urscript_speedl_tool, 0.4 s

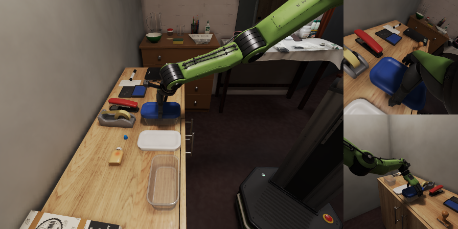R -65 463 605, -18 98 -9, -8 7 99, 96, tips 15 -18 120, 21 113 120, 4 112 123, -12 112 119. Camera 1327, -2 64 77, 100 3 0

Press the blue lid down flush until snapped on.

speedl(in_tool([0.013, -0.004, -0.061, -0.06, 0.00, -0.01]), a=5)
rq_move(0)
set_thumb([0.000, 0.000, 0.000])
set_index([0.000, 0.000, 0.000])
set_middle([0.000, 0.000, 0.000])
set_ring([0.000, 0.000, 0.000])
